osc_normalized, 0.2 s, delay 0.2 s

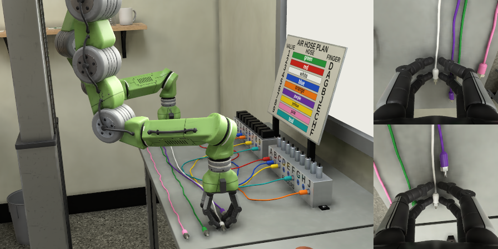R 357 -395 814, 1 -1 -100, 99 -12 1, 6, tips 18 -11 146, 18 11 146, -18 13 146, -18 -13 146. L 359 335 814, 0 0 -100, -100 8 0, 6, tips 19 11 146, 18 -11 146, -18 -13 146, -18 13 146. Base. Camera 26 -1530 1429, 20 94 -28, 97 -22 -4

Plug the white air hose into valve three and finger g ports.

[0.002, 0.000, -0.001, 0.000, 0.000, 0.000, 1.00, 0.000, 0.006, 0.003, 0.000, -0.001, 0.006, 0.000, -0.007, 0.000, 0.000, 0.006, 0.001, 0.000, 0.000, 0.000, 0.000, 0.000, 0.000, 1.00, 0.000, 0.000, 0.000, 0.000, 0.001, 0.006, 0.000, 0.000, 0.000, 0.000, -0.007, 0.001, 0.000, 0.000, 0.000]
